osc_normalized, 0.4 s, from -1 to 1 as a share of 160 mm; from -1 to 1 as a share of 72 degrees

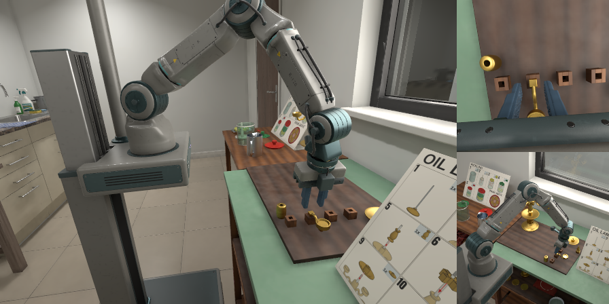R 498 -249 79, 0 22 -98, 100 -1 0, 32. Base. Camera 224 -772 422, 10 94 -32, 99 -13 -6

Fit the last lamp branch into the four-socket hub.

[0.001, 0.005, -0.146, 0.000, 0.000, 0.000, 0.41, 0.000, 0.000, 0.000]
